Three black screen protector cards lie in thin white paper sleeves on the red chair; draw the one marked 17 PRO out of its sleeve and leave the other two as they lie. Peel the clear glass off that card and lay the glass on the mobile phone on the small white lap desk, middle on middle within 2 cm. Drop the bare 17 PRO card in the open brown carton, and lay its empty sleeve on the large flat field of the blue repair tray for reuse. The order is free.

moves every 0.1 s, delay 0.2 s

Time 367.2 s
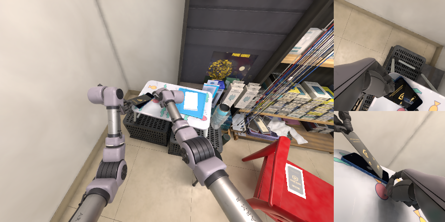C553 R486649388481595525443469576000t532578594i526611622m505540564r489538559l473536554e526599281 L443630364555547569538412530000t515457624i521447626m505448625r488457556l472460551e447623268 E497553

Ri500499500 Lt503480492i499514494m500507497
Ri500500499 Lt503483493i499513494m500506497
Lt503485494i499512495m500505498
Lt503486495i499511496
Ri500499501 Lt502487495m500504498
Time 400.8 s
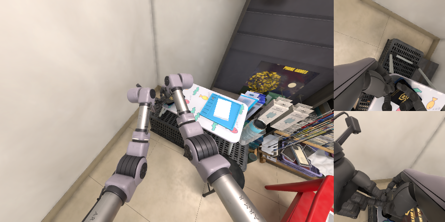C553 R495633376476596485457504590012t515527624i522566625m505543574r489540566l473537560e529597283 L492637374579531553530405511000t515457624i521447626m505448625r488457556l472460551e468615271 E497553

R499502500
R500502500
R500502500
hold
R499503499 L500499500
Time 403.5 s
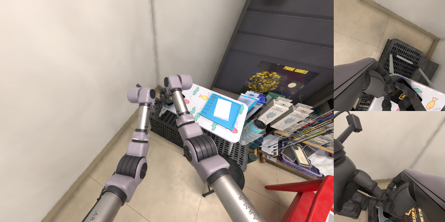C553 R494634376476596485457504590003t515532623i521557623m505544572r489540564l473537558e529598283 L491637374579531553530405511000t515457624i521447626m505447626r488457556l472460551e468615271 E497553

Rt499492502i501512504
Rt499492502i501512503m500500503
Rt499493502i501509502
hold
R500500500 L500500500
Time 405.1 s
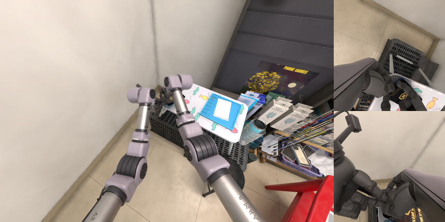C553 R494634376476596485457504590013t515526625i522566626m505543574r489540566l473537559e529598283 L492637374579531553530405511000t516456624i521447626m505448626r488457556l472460551e468615270 E497553

Rt499502499i500499499
Ri500499499
Rt499502500
L499499500
R500502501
hold
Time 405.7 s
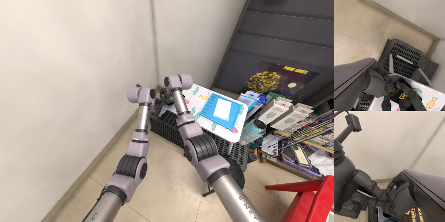C553 R494634376476596485457504590012t515527624i522565625m505543574r489540566l473537559e529598283 L492637374579531553530405511000t516456624i521447626m505448626r488457556l472460551e468615270 E497553

Ri500501501
hold
R501502500
hold
Ri500502500 Lt504471485m500516491
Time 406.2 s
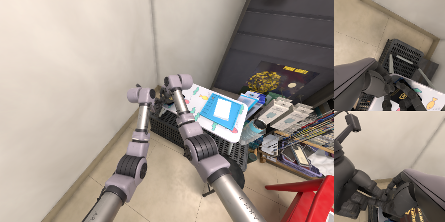C553 R494634376476596485457504590012t515527625i522564626m505543574r489540566l473537559e529597283 L491637374579531553530405511000t516456624i521447626m505447626r488457556l472460551e468615271 E497553

hold
hold
R502502501
Rt499502499i500502500
Ri500502501
L499499499
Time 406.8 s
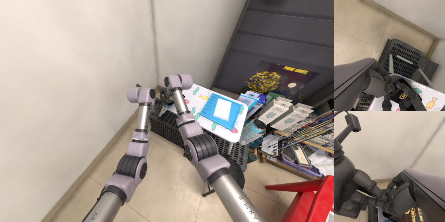C553 R495634376476596485457504590012t516527625i522565625m505543574r489540566l473537559e529597283 L492637374579531553530405511000t515456624i521447626m505447626r488457556l472460551e468615271 E497553

Ri500502501
Rt498502500
Ri500503501
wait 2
R502502500 L499498499
hold
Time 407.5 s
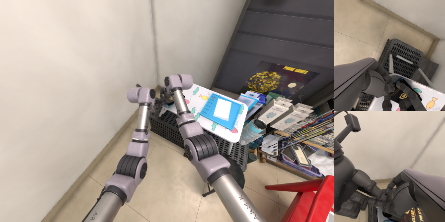C553 R495634376476596485457504590012t516527624i522565626m505543574r489540566l473537559e529597283 L492637374579531553530405511000t515456624i521447626m505447626r488457556l472460551e468615270 E497553

Ri500504500
R502503501
Rt497501500
hold
hold
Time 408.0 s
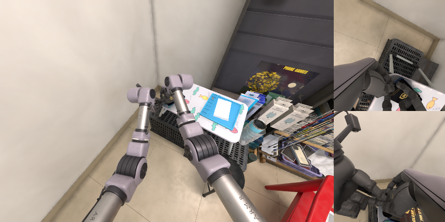C553 R495634376476596485457504590012t516528625i522565625m505543574r489540566l473537559e529597283 L492637374579531553530405511000t515456624i521447626m505447626r488457556l472460551e468615271 E497553

Rt497501499 L498499499
R503502501
hold
hold
hold
R503503501t496500500 L497499498
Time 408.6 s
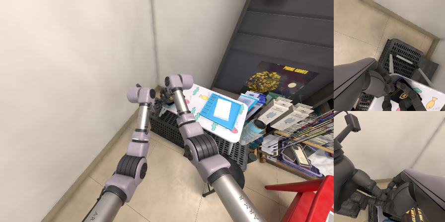C553 R495634376476596485457504590012t516528624i522566625m505543574r489540566l473537559e529597283 L492637374579531553530405511000t515456624i521447626m505447626r488457556l472460551e468615271 E497553

hold
hold
Lt504472486m500517490
L497498499
hold
hold
R504503501i500504501
R505503502
Rt495500500
hold
L496498498
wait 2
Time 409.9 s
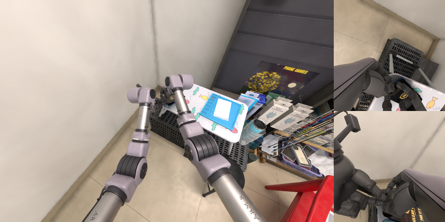C553 R495634376476596484457504590012t516527624i522565625m505543574r489540566l473537559e530597283 L492637374579531553530405511000t515456624i521447626m505447626r488457556l472460551e468615270 E497553

Rt495500500
hold
Ri500504502
R505503502
Rt494499500
hold
Ri500505500
Rt494500499
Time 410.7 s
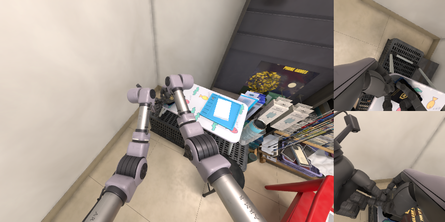C553 R495634376476596485457504590012t515527625i522564626m505543574r489540566l473537559e530597283 L492637374579531553530405511000t515456624i521446626m505447626r488457556l472460551e468615270 E497553

Ri500506500 Lm500517489
L495498498
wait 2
R505503502
R506503502 L495498498
Ri501506502
Rt493500500
Rt497499500
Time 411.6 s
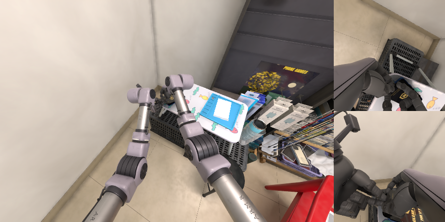C553 R496634376476596485457504590013t514528624i522567626m505543574r489540566l473537559e530598283 L492637374579531553530405511000t515456624i521447626m505448626r488457556l472460551e468616270 E497553

Rt499499500i500501500 L499499500
Rt501499500i500500499
Rt502499501i500499500
Rt503498501i500498500
Ri500497500
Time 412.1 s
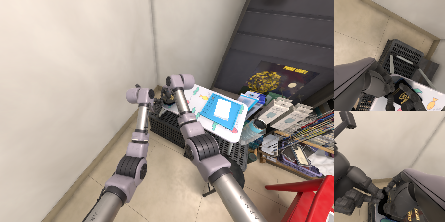C553 R497635377476596485457503590014t511528624i522570626m505543574r489540566l473537559e530597283 L491636373579531553530405511000t515456624i521447626m505448626r488457556l472460551e468616270 E497553

Rt503498500
Rt503499500i500497499
Rt503499500i500497499
Ri500497499
hold
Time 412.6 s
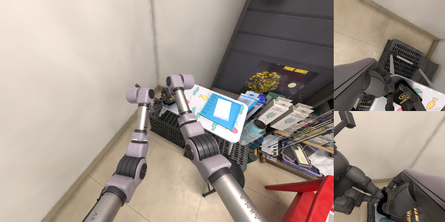C553 R497635377476596485457503590013t515527624i522566626m505543574r489540566l473537559e530597283 L490636373579531553530405511000t515456624i521447626m505448625r488457556l472460551e468616270 E497553

Ri500498500
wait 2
R499501499 L501500500
Rt501500501
hold
L500500500
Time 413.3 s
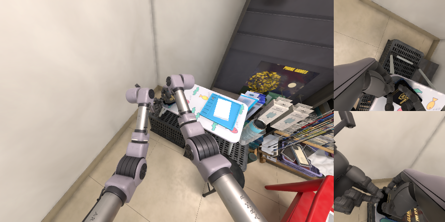C553 R497635377477596485457504590012t515527624i522565626m505543574r489540566l473537559e530597283 L490636373579531553530405511000t515456624i521447626m505448625r488457556l472460551e468616270 E497553

hold
R500502500
Ri500501500 L499500499
R501502501t501500500 L497499498
R501502501 L496499498
R502503501t499500499 L496499498
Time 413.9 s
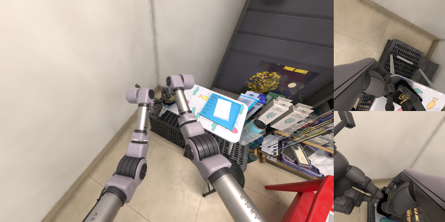C553 R497635377476596485457504590012t517527625i522565625m505543574r489540566l473537559e530597284 L490636373579531553530405511000t515456624i521447626m505448625r488457556l472460551e468617270 E497553

R502503501t498500499 L497500498
R502503501 L497500497
R502502501t498499500i500501500 L497499497
R502502501 L497499498
hold
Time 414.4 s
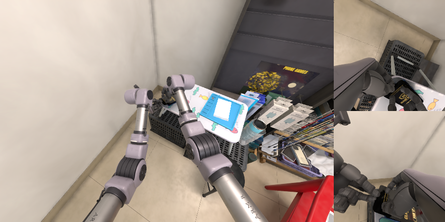C553 R497635377476596485457504590012t516527624i522565625m505543574r489540566l473537559e531597284 L489636372579531553530405511000t515456624i521447626m505448625r488457556l472460551e467618269 E497553

hold
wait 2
R501502500 L497500498
R501503501t498499501 L494500496
Ri500501501 L492500495
R500503500 L492499494
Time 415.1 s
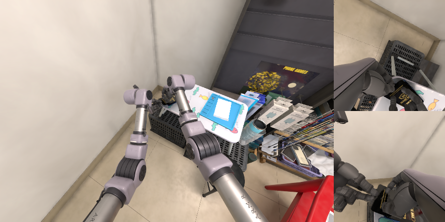C553 R498636378476596485457504590012t515527624i522566625m505543574r489540566l473537559e531597284 L487636371579531553530405511000t515456624i521447626m505448625r488457556l472460551e466619269 E497553

R500503500t499500500 L492499495
R500504500 L492499495
Ri500499499 L492499495
R501504500 L492500495
L492500495
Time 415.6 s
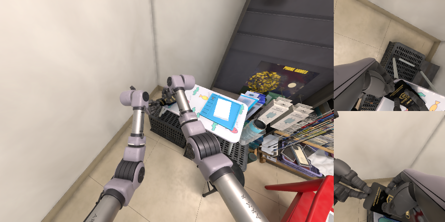C553 R498636378476596485457504590013t515527625i522566626m505543574r489540566l473537559e531596284 L484636368579531553530405511000t515456624i521447626m505448625r488457556l472460551e465622267 E497553

R501503500 L493500495
R500502500t500500499
hold
hold
R500501500
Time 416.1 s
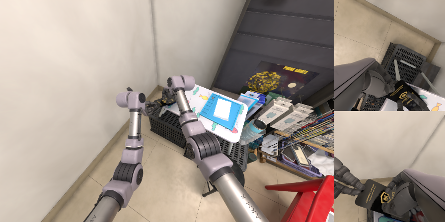C553 R498637378476596485457504590012t515527624i522565625m505543574r489540566l473537559e531596284 L481636366579531553530405511000t515457624i521447626m505448625r488457556l472460551e463623266 E497553

L499500499
R500502500 L496500497
R500503500t500500501 L493500495
R500503500i500501501 L490500493
R500503500t499500501 L490500493
R500503500 L490499493
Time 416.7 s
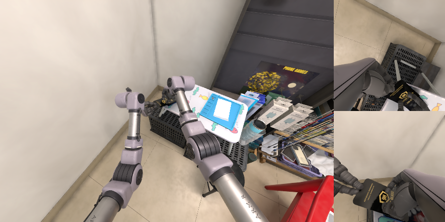C553 R498638378476596485457504590012t515527624i522565625m505543574r489540566l473537559e531597284 L479636365579531553530405511000t515457624i521447626m505448625r488457556l472460551e462625265 E497553

R500504500 L490499494
L490500494
R500504499 L490500493
R500504499 L490500493
R500504499 L490500493
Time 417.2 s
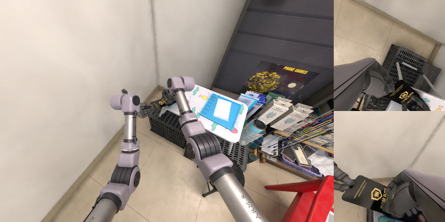C553 R498639378476596485457504590012t515528625i522566626m505543574r489540566l473537559e531597284 L474636362579531553530405511000t515457624i521447626m505448625r488457556l472460551e459628263 E497553

R500504500 L491500493
R500504500t499499499 L490500493
R500504500 L490500494
Ri500499499 L490500494
R500502500 L494500496
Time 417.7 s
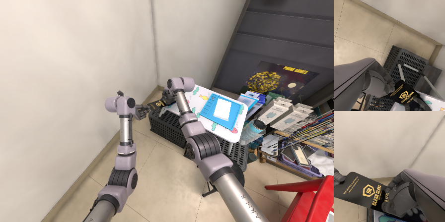C553 R498640378476596485457504590012t515527624i522566626m505543574r489540566l473537559e531597284 L469636358579531553530405511000t515457624i521447626m505448625r488457556l472460551e456630262 E497553

hold
Ri500501500
R500500500t501500501
hold
hold
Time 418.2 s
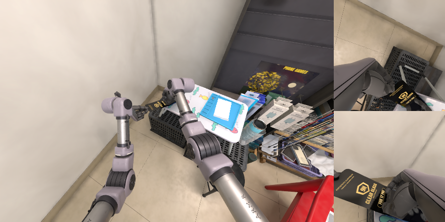C553 R498641378476596485457504590012t515527624i522566625m505543574r489540566l473537559e532597284 L467636358579531553530405511000t515457624i521447626m505448625r488457556l472460551e455631261 E497553

L499500499
L497500497
L495500496
L494500496
R500501500 L493500496
L493500495
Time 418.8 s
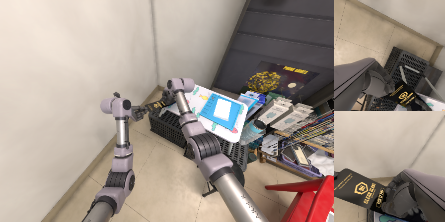C553 R498641378476596485457504590012t515527625i522566625m505543574r489540566l473537559e532597284 L466636356579531553530405511000t515457624i521447626m505448625r488457556l472460551e454632261 E497553

R500499500 L493500495
R499496499 L491499494
R498491499 L489497493
R497486498 L488494492
R497479498 L488492492
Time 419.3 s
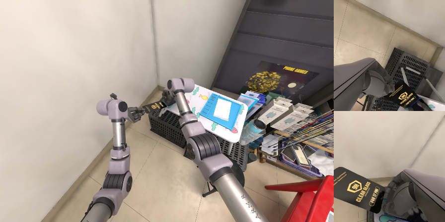C553 R498640378476596485457504590012t515527625i522566625m505543574r489540566l473537559e531597284 L461635353579531553530405511000t515457624i521447626m505448625r488457556l472460551e450633259 E497553

R497475498 L489489493
R498472499 L491487494
R498474499 L493486496
R499482499 L496489498
Lt505472486
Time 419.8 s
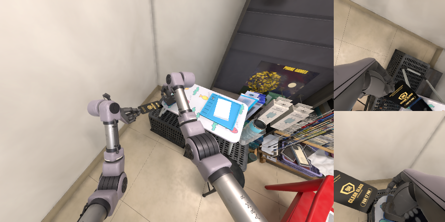C553 R496627377476596485457503590012t515527625i522566625m505543574r489540566l473537559e530595284 L456630350579531553530405511000t515457624i521447626m505448625r488457556l472460551e445634259 E497553

hold
hold
R500500500
R500498500 L500499500
R500495501e500495500 L500495500e500495500
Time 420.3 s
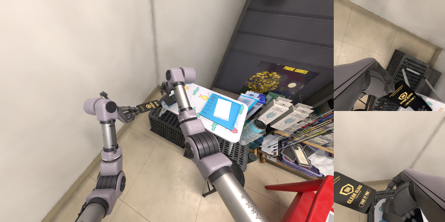C553 R496626377476596485457504590012t515527625i522566625m505543574r489540566l473537559e530594284 L456629350579531553530405511000t516457624i521447626m505449625r488457556l472460551e445633259 E497553

R500491500e500490500 L500490500e500490500
R500486500e500486500 L500486500e500485500
R500483500e500483500 L500483500e500482500
R499478500e500479500 L500479500e500479501
R500474500e500477500 L500474500e500477502
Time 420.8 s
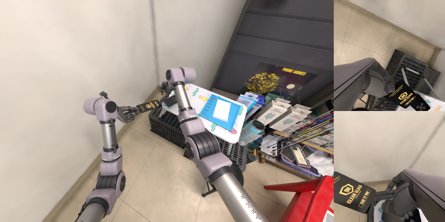C553 R496625377476596485457504590012t515527625i522566625m505543574r489540566l473537559e530594284 L456628350579531553530405511000t516457624i521447626m505449625r488457556l472460551e445633259 E497553

R500474500e500477501 L500474500e500476502
R500476501e500477500 L500475500e500477501
R500478500e500477500 L500477500e500478501
R500479500e500479500 L500478500e500478501
R500480500e500480500 L500480500e500479500
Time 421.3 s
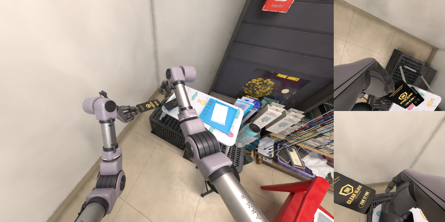C553 R496624377476596485457503590012t515527625i522566625m505543574r489540566l473537559e530592285 L456627350579531553530405511000t516457624i521447626m505449625r488457556l472460551e445631260 E497553

R500479500e500479500 L500479500e500478500
R500480500e500480500 L500480500e500479500
R500480500e500480500 L500480500e500479500
R500481500e500480500 L500481500e500480500
R500478500e500479500 L500478500e500478501
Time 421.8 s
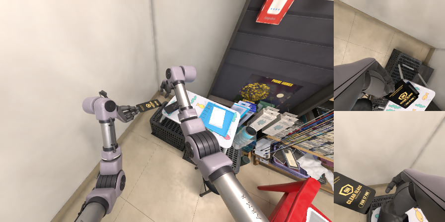C553 R496624377476596485457504590012t515527625i522566625m505543574r489540566l473537559e530594284 L456627350579531553530405511000t516457624i521447626m505449625r488457556l472460551e445633260 E497553

R500478500e500479500 L500478500e500478501
R500478500e500479500 L500478501e500478500
R500480500e500479500 L500480500e500478499
R500478500e500478500 L500478500e500478500
R500480500e500479500 L500479500e500479500
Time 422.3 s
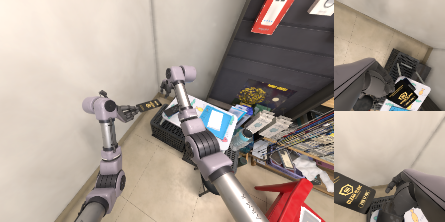C553 R496624377476596485457503590012t515527625i522566625m505543574r489540566l473537559e530594284 L456627350579531553530405511000t516457624i521447626m505449625r488457556l472460551e445632260 E497553

R500478500e500479500 L500478500e500478501
R500480500e500480500 L500480500e500479500
R500478500e500479500 L500479500e500479500
R500481500e500480500 L500481500e500480500
R500480500e500480500 L500480500e500479500
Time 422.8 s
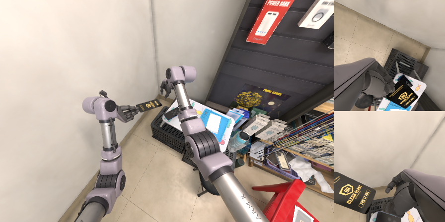C553 R496624377476596485457504590012t515527625i522566625m505543574r489540566l473537559e530594284 L456627350579531553530405511000t516457624i521447626m505449625r488457556l472460551e445632260 E497553

R500480500e500480500 L500479500e500479500
R500477500e500479500 L500478500e500478500
R500478500e500479500 L500479500e500478500
R500478500e500478500 L500479500e500478500
R500480500e500478500 L500479500t504471486m500515491e500478500
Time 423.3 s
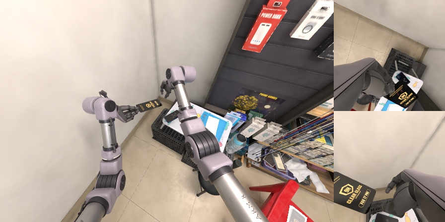C553 R496624377476596485457503590012t515527625i522566625m505543574r489540566l473537559e530593284 L456627350579531553530405511000t516457624i521447626m505449625r488457556l472460551e445631260 E497553

R500481500e500479500 L500480500e500479499
R500483500e500480499 L500483500e500480498
R500488500e500485499 L500488500e500485498
R500493500e500491500 L500493499e500491499
R500497500
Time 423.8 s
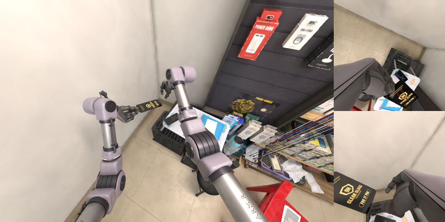C553 R496625377476596485457504590012t515527625i522566625m505543574r489540566l473537559e530594284 L456628350579531553530405511000t516457624i521447626m505449625r488457556l472460551e445632259 E497553

hold
hold
hold
R521502500504504501500t499498500i500502501 L487502497502497505500
R543506500507508501500 L473506494503494509500
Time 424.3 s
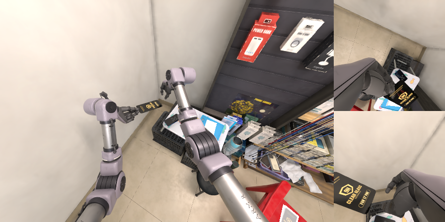C553 R496625377476596485457503590012t515527625i522566625m505543574r489540566l473537559e530594284 L456629350579531553530405511000t516457624i521447626m505449625r488457556l472460551e445633259 E497553

R556510495509510501500t499497500i500503500 L466508490504492512500
R554508490509509500500t500500499i500500499 L467507490504493512500
R551506484509509499500t500497500i500503500 L468504490504493512500
R549505480508509498500t500499500i500501500 L468502489504493512500
R547504474508508498500t500496500i500504500 L469501487504493513500
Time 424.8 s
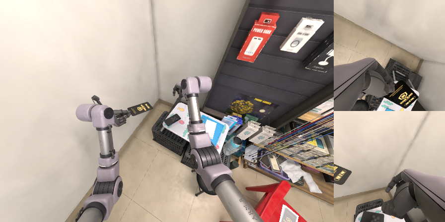C553 R523628373475597506473487596017t515524624i522569626m505543574r489540566l473537559e539617276 L438632345564542565548413509000t516457624i521447626m505449625r488457556l472460551e441638253 E497553

R545502470508507497500t500499500i500501500 L470501486503493513500
R543500466508507496500t500496500i500504500 L470499486503493513500
R540498463507506496500t500498500i500501500 L470498485503493513500
R537496459507506496500t500496500i500504500 L470497483503493513500
R533495457507505495500t500499500i500501500 L473496482503494513500
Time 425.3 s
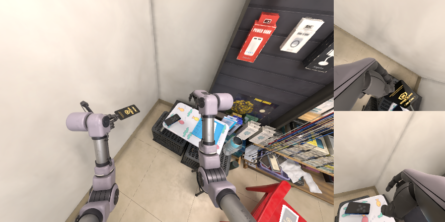C553 R545629357482596522484475595023t515520624i523573626m505543574r489540566l473537559e548636262 L422632338545550574565425511000t515457624i521447626m505449625r488457556l472460551e437642247 E497553

R530493454508505495500t500496500i500504500 L473494482503494513500
R526491453507504495500t500499500i500501500 L474493482503494513500
R523489452507503495500t500496500i500504500 L475492480502494513500
R519489455506503495500 L476491480502494513500
R512493469504502496500 L477489479502494514500
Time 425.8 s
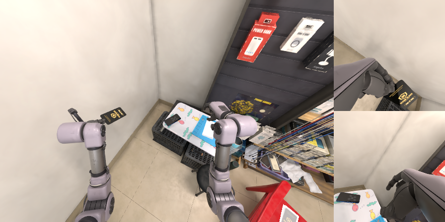C553 R559624334492593537489462592029t514516624i523577626m505543574r489540566l473537559e557648244 L408629328525555580579441516000t516457624i521447626m505449625r488457556l472460551e433646239 E497553

L479490480502495513500
R501500500 L486492488502497508500
L494497496501498503500
hold
hold
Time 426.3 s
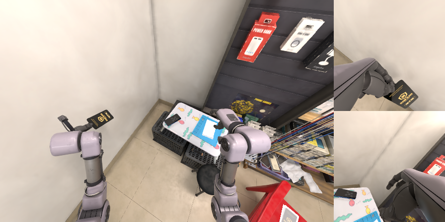C553 R562623329495592539489460591031t514515624i523579626m505543574r489540566l473537559e560650239 L400625322512555582586453519000t516457624i521447626m505449625r488457556l472460551e430648234 E497553

hold
B497497499
B492492496
B485486492
B479480489
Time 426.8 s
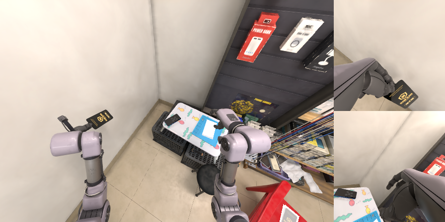C553 R561623330495592539489460591031t514515624i523579626m505543574r489540566l473537559e560650239 L400625322511555583586453519000t516457624i521447626m505449625r488457556l472460551e431648234 E497553

B473474487
B467469484
B462464481
R501500498 B458460479
Lt503471486m500514492 B453456477
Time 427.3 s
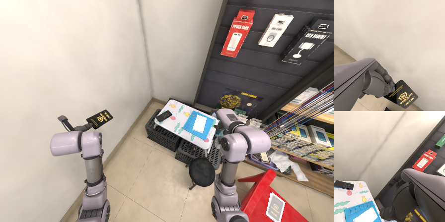C553 R562623329495592539489460591031t514515624i523579626m505543574r489540566l473537559e557650241 L400625322511555582586453520000t516457624i521447626m505449625r488457556l472460551e428648236 E497553

B451455476
B449453474
B447451473
B445449473
B445448473
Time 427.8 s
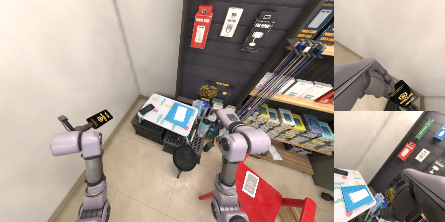C553 R561623329495592539489460591031t514515624i523579626m505543574r489540566l473537559e560650239 L400625322511555582586453520000t515457624i521447626m505448625r488457556l472460551e431648234 E497553

B446449473
B446449473
B449453475
B452455476
B455458477
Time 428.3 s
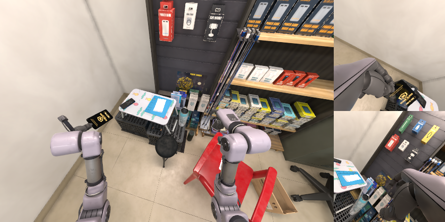C553 R562622329495592539489461591031t514515624i523579626m505543574r489540566l473537559e560650239 L400626322511556582586453520000t515457624i521447626m505448625r488457556l472460551e430648234 E497553

B459462480
B464467482
B468470484
B475476487
B481481490
